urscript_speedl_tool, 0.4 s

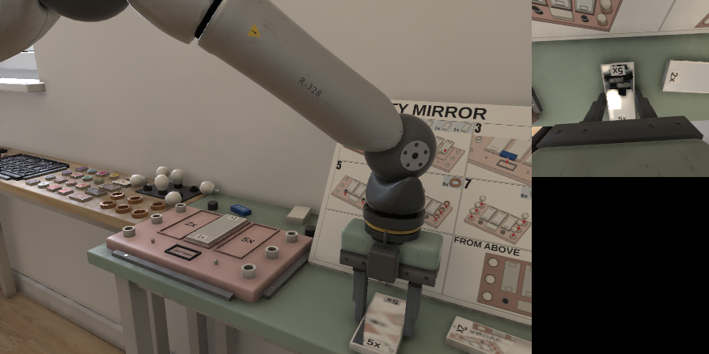R 149 325 427, 0 100 0, 87 0 -49, 51. Base. Camera 1061, 0 30 95, 100 1 0

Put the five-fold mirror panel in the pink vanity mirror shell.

speedl(in_tool([0.002, -0.010, -0.054, 0.00, 0.00, 0.00]), a=5)
rq_move(160)
set_base([0.000, 0.000, 0.000])
